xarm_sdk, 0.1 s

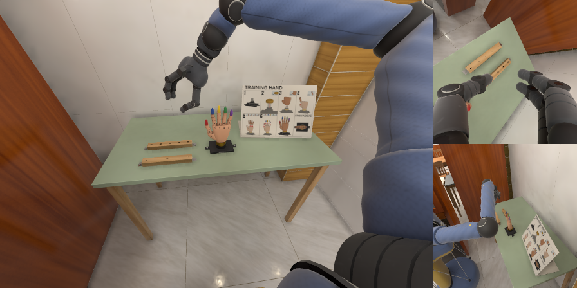R 733 -70 308, 27 51 -82, 69 49 53, 50, tips 0 -37 177, 15 35 178, -15 36 179. Base. Head -18 39. Camera 136 -33 565, 73 -24 -64, -32 -95 0
arm.set_servo_cartesian([732.8, -70.0, 308.4, 146.9, -12.9, 133.7])
arm.set_gripper_position(281)
arm.move_thumb(0.0, -37.4, 176.7)
arm.move_index(15.2, 35.3, 177.9)
arm.move_middle(-15.2, 35.5, 178.5)
base.move(0.0, 0.0, 0.0)
head.move(-18.5, 39.3)

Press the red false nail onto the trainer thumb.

finish()
